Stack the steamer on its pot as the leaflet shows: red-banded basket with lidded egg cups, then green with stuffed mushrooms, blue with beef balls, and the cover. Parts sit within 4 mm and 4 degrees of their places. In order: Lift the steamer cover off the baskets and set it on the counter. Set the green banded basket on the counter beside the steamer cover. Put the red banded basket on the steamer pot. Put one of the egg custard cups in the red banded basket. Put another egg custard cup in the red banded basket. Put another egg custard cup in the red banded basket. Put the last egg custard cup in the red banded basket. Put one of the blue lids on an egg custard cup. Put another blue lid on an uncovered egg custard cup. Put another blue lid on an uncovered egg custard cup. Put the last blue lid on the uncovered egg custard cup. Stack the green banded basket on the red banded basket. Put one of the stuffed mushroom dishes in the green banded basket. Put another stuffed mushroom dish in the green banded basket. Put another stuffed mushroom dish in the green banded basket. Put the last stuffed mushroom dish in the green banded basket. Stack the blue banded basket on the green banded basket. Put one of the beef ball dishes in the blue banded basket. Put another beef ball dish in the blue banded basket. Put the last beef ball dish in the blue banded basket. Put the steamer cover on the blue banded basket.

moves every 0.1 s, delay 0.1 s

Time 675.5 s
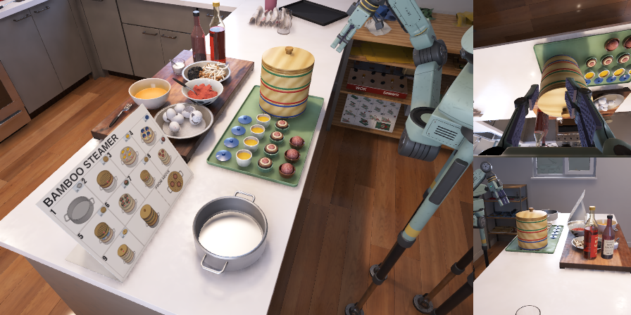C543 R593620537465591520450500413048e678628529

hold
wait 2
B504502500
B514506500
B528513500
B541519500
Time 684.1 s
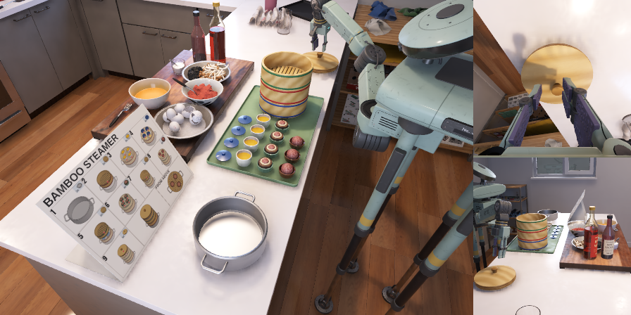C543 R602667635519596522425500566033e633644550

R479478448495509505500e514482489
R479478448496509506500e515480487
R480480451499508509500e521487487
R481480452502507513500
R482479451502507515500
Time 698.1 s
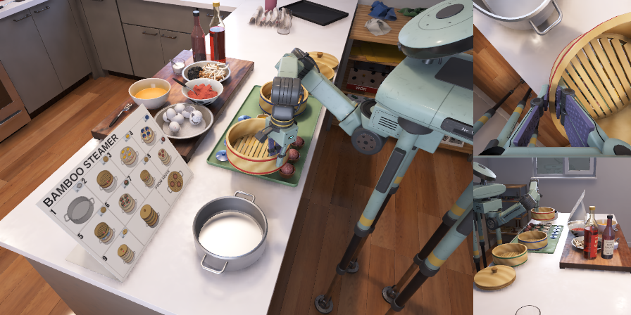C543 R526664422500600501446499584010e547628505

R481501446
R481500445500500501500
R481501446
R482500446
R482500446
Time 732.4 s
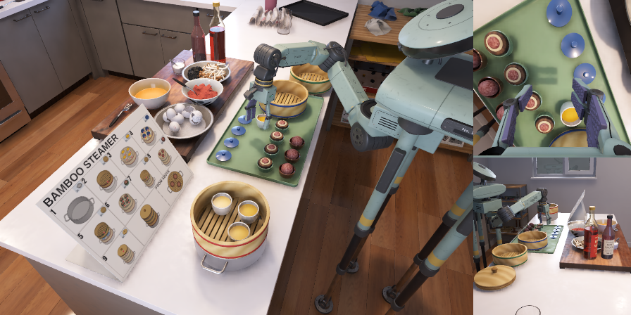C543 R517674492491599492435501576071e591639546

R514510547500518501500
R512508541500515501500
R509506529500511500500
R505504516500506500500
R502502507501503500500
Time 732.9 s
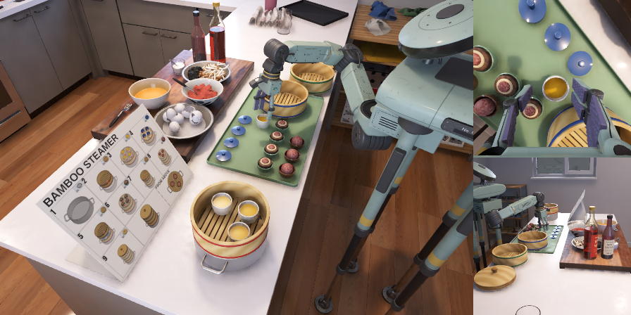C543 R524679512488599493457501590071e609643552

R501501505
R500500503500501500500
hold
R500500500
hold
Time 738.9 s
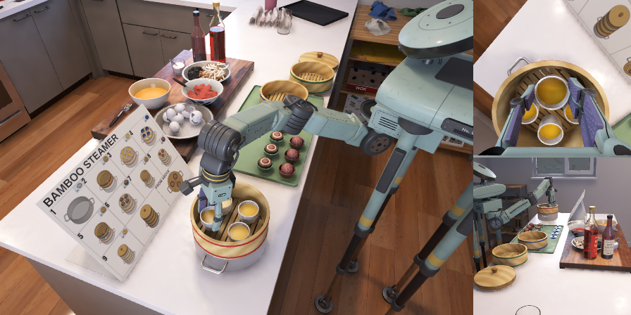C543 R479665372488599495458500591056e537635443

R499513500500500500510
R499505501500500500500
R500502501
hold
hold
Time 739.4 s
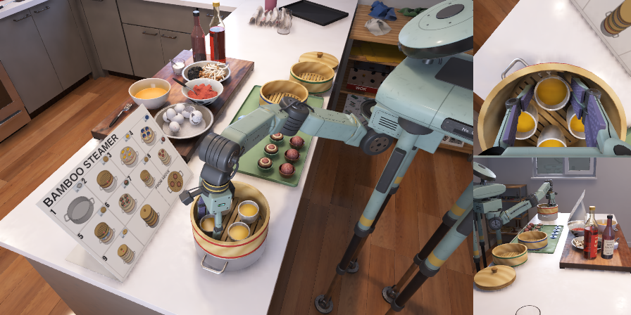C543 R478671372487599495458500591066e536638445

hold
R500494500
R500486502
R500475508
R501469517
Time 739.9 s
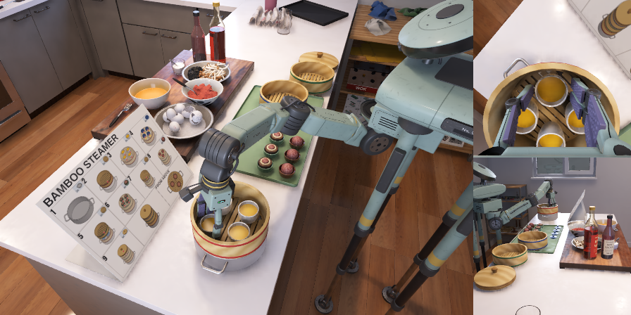C543 R478669372487599494458500591066e536637445

R501473531500500499500
R502483544501500498462
R501492553501500497500
R502497556501500497500
R503501557502500497500
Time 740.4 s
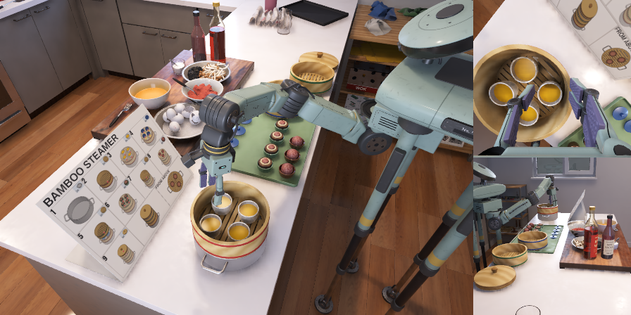C543 R479658392490599495458500591059e537631459

R503504556502500497500
R503509556501500497500
R502514556501501497500
R502519554501500497500e505512547
R502522553502500497500e506514544
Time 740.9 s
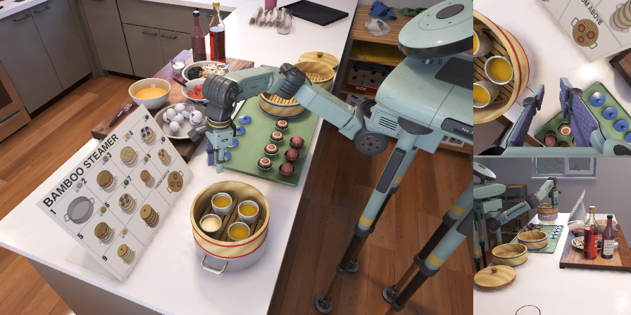C543 R481662421493600497459500591028e538631486

R502523552501500497500
R503523552501500497500
R503524553501500497500
R502524551
R502522548502501498500
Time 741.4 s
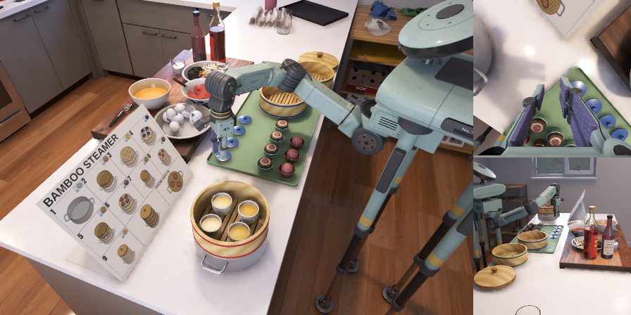C543 R483674448497600499459500591028e544638508

R502519542502500498500
R502513530501500498500
R501508516
R500503507
R500502504
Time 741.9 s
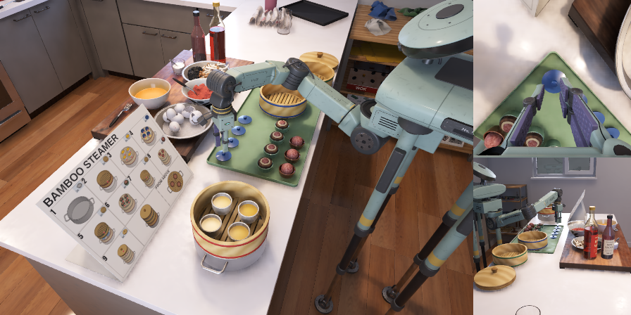C543 R484681463500600500459500591028e550643520

R500501502
R500501501
hold
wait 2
R500503500
R500508500
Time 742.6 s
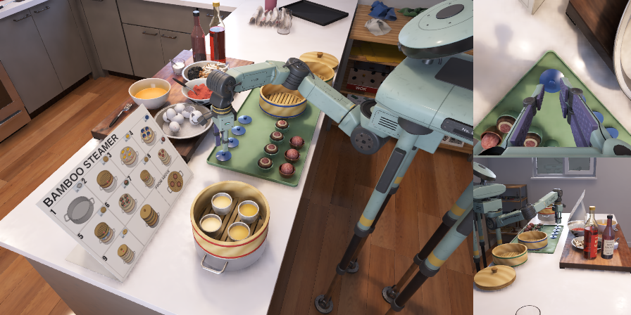C543 R484682464500600500459500591028e550643521

R500515501
R500519501
R500517500
R499511500500500500480
R500506500
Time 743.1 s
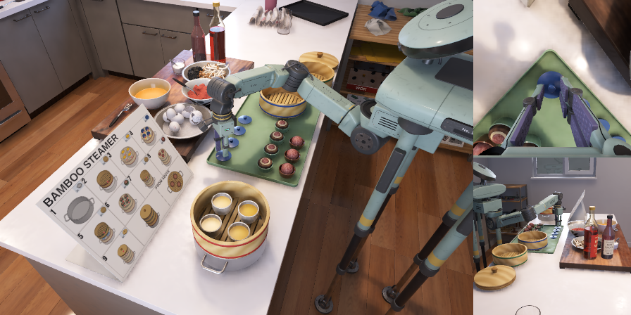C543 R484689465500600500459500591028e550647523

hold
hold
R500500500
hold
R500499500
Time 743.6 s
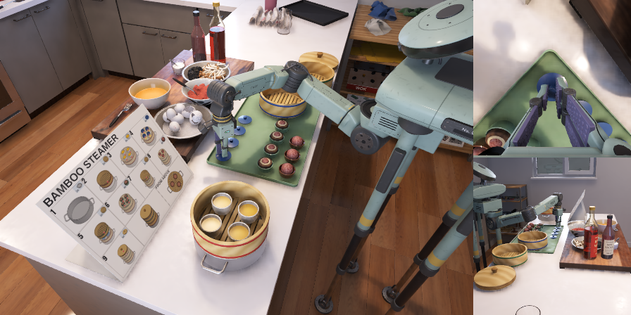C543 R484690465500600500459500591012e550647523

R500495500500500500495
R500490500
R500487500
R500487500
R500491500
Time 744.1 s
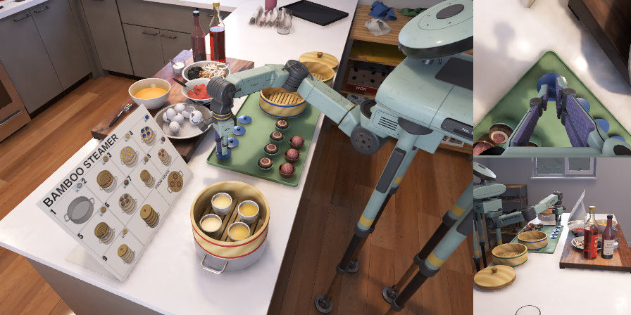C543 R484687465500600500459500591012e550646522

hold
hold
hold
R501497494
R503492487
R506485475
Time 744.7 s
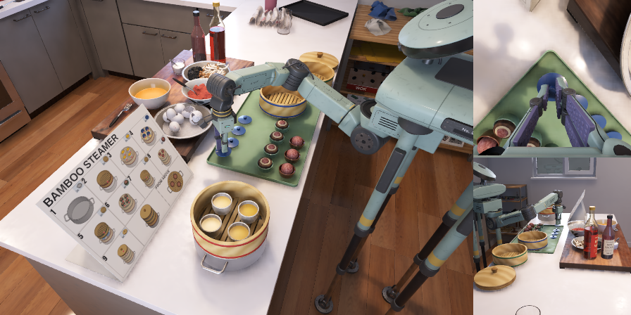C543 R484685464500600500459500591012e550645521

R510479464
R512474455
R512472452
R512470450
R513471451
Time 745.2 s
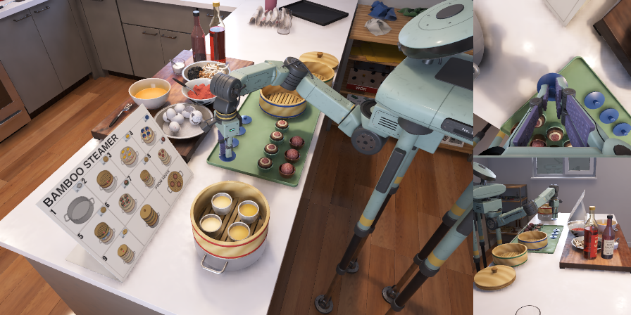C543 R488673445500600500459500591012e545637510

R513471450e490486462
R513473451
R514475448
R514478447500499500500
R514484446
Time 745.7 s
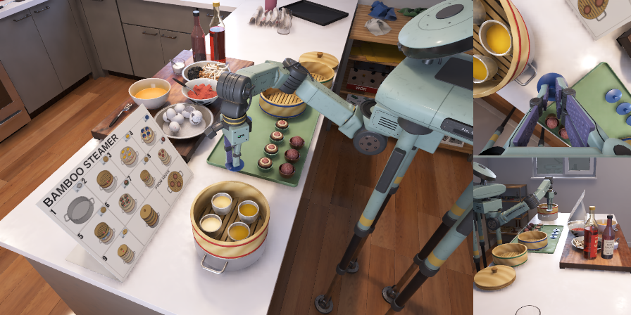C543 R495659419500600500459500591012e541629490

R514489446
R514495446
R514501448
R511508460
R508513471
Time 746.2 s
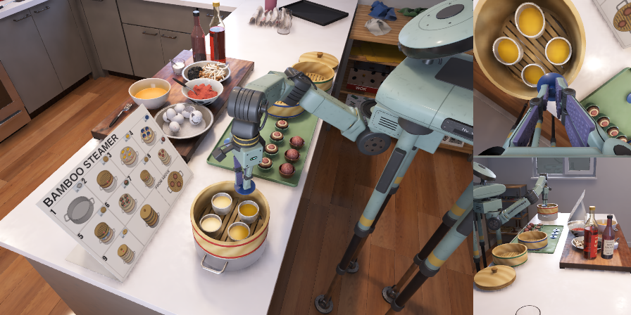C543 R501654394501600501458500591012e539626466

R503520484
R501524493
R500520498
R500512500500500500512
R500505500
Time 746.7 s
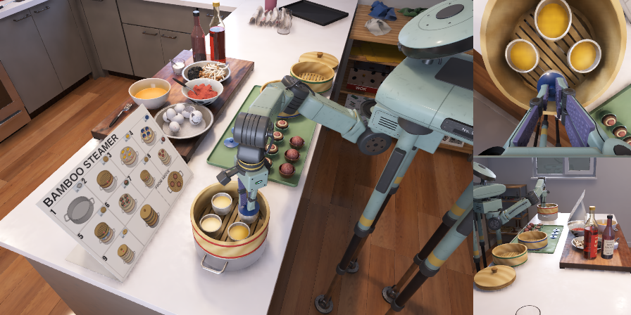C543 R503664383500600500458500591012e537630462

hold
hold
hold
hold
R499495502
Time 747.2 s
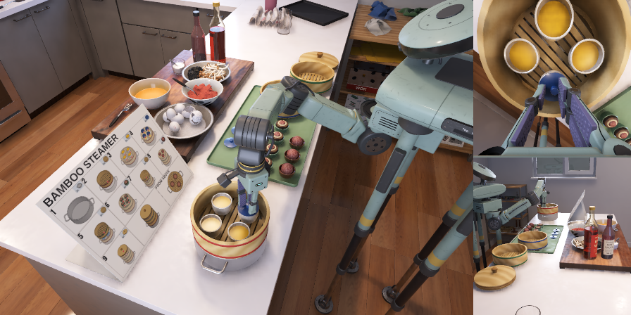C543 R504665383500600500458500591024e537630462

R499487504
R499477513
R497473524500500500504
R494480539
R492492551
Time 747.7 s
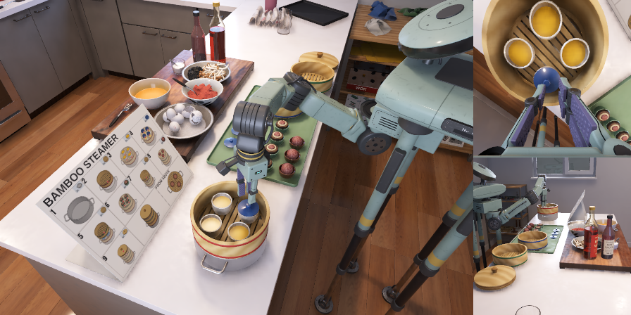C543 R503657388500600500458500591025e539627465

R491503558
R492509558
R492514557
R492517556
R492519556e508515546
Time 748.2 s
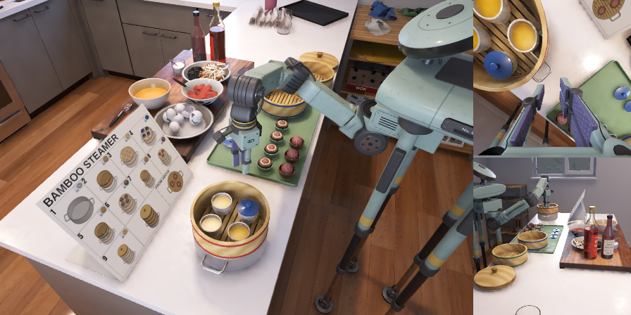C543 R499658416500600500458500591028e542627490

R492519555e510517544
R492519554
R492520554
R492520556
R492520556
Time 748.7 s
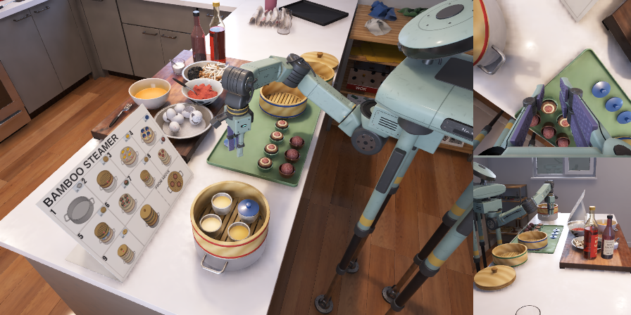C543 R496668444500600500458500591028e548635512

R492519554
R492520555
R493518551500501500500
R493517547
R495512532
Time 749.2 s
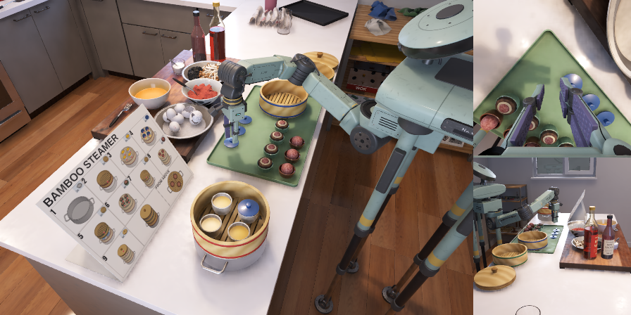C543 R492678473500600500459500591028e558643529

R497507519e508499507
R499503508e506492502
R499501505e505490500
hold
R500500501
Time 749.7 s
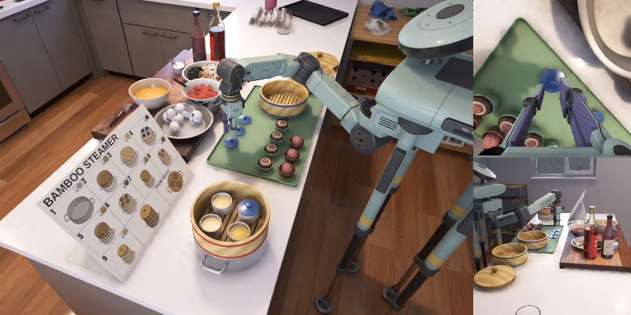C543 R491682483500600500459500591028e562643533

hold
hold
hold
R500504500
R500508500
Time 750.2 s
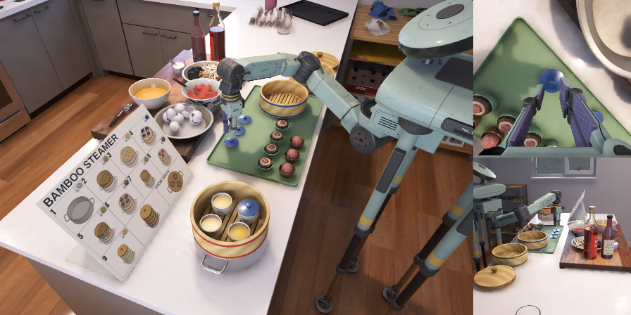C543 R491682483500600500459500591028e563643533

R500515501
R500519501
R500517500
R500511500500500500480
R500506500
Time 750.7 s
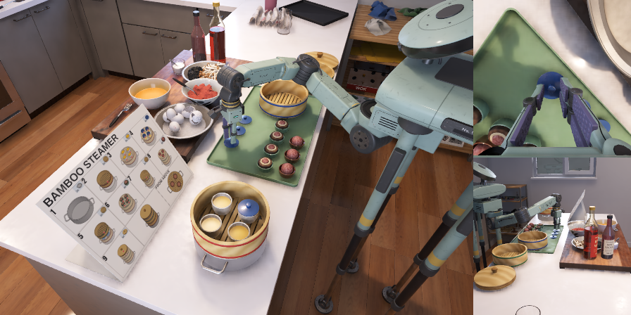C543 R491689483500600500459500591028e563646535

R500503500
hold
hold
hold
R500500500500500500495
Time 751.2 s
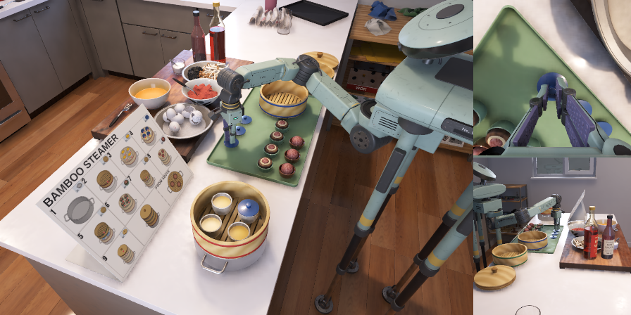C543 R491690483500600500459500591012e563647535

R500495500
R500490500
R500486499
R500487500
R500492500
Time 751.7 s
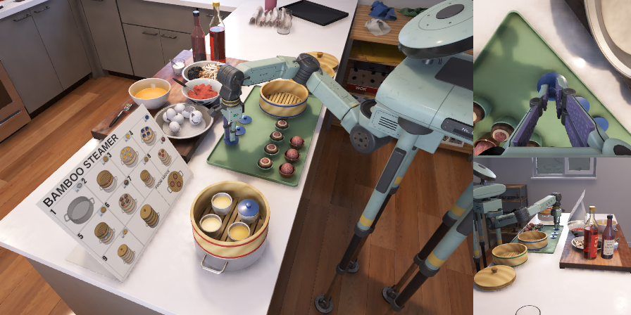C543 R491687483500600500459500591012e563645534

hold
hold
R500497495
R501494487
R502489475
R503485464
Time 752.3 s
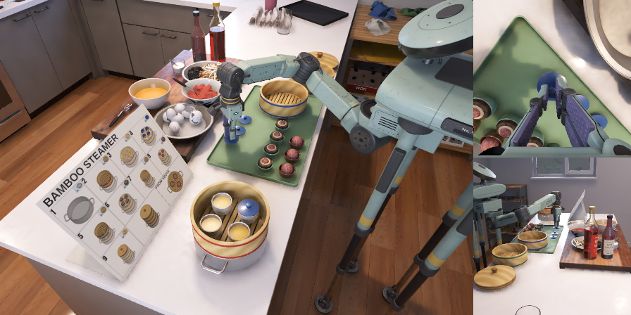C543 R491684481500600500459500591012e562643533

R503480455
R503478451
R503478449
R503478449
R504478449
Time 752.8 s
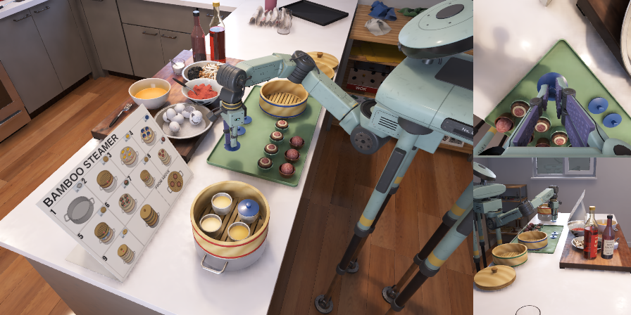C543 R492675461500600500459500591012e553636520

R504478450
R503478450500499500500
R503478449
R503478448
R504479448
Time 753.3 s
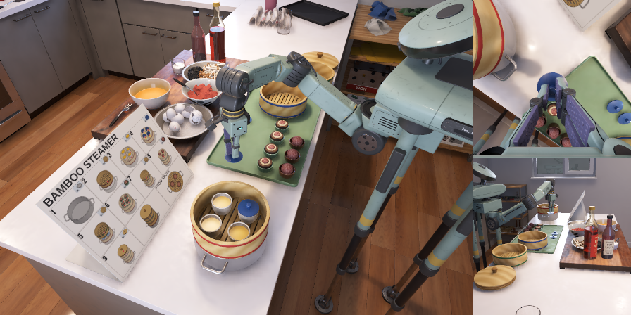C543 R493663432501600501458500591012e545629500

R504481449
R503484451
R503490451
R503496452
R503500451
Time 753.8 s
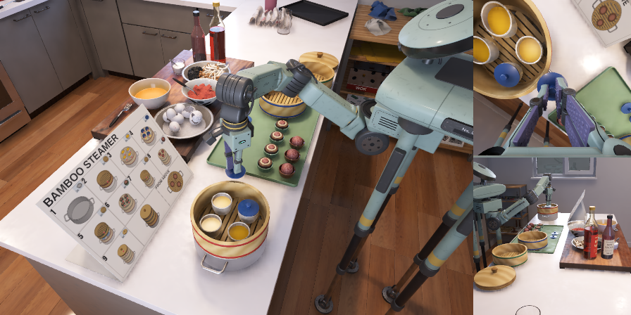C543 R495654409501600501458500591012e541624476

R504501448
R504502445
R504504444
R503510448
R503516454
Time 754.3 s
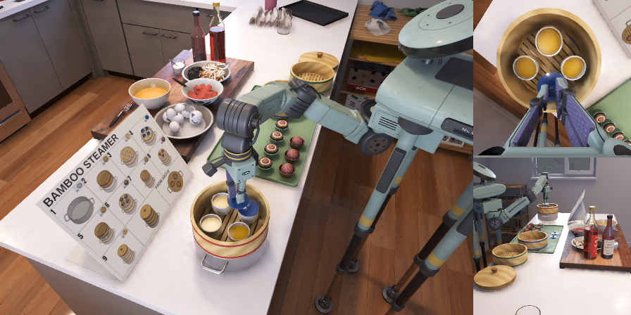C543 R496654379501600501458500591012e540627449

R501521469
R500522483
R499517495
R500511500499500501512
R500505500
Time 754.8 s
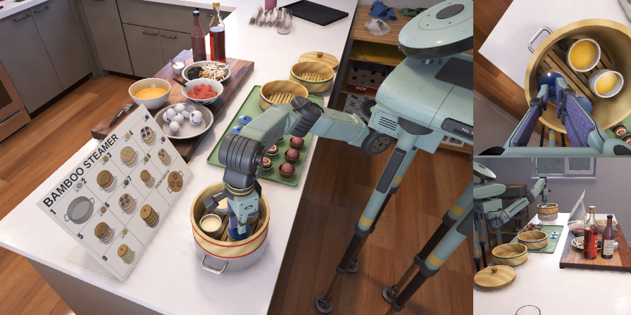C543 R497663365500600501458500591012e541632437

R500502500
hold
hold
hold
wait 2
R500494502
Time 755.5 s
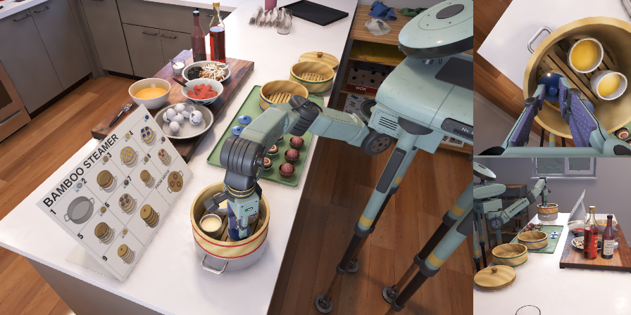C543 R497665365500600500458500591024e540632438

R500487505
R500478516
R500475530
R499480545
R499489553500500499504
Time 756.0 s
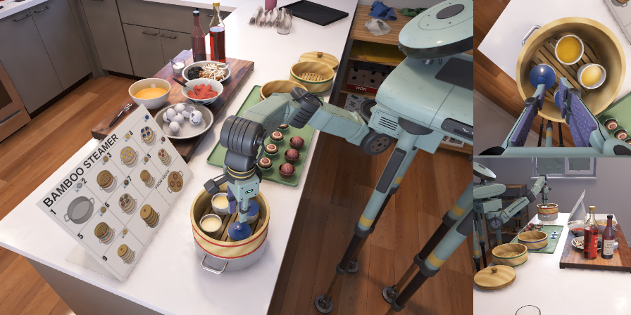C543 R497656373499600500458500591024e541629443

R499496557
R500500557
R500503558
R499506558
R499509558
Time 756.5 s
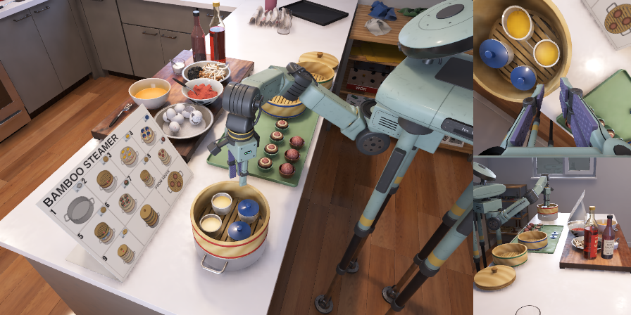C543 R497655402499600500458500591028e540624473

R499511557
R499513556
R499515557
R500516556
R500516556
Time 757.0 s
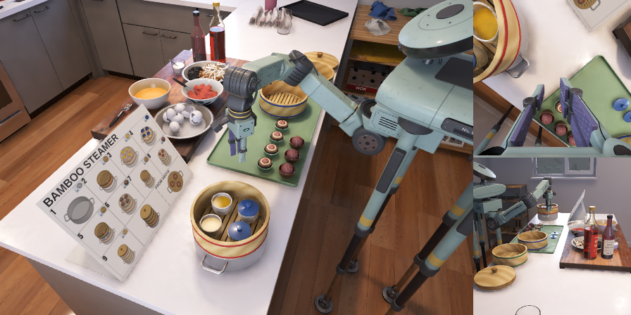C543 R497661432500600500458500591028e546627500

R500516555e516515541
R499517557
R499516557
R499516556
R500516555
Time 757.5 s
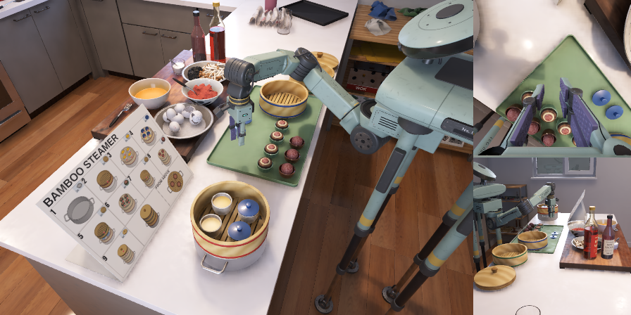C543 R498670461500600499458501591028e556634522

R500516555
R500515555
R499515555501501500500
R499515551
R499514547
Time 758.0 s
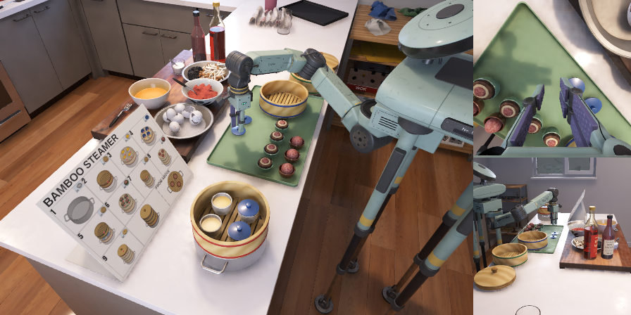C543 R498678489500600500459500591028e568641537

R500510533
R500505518
R500502508
R500501504
R500501502
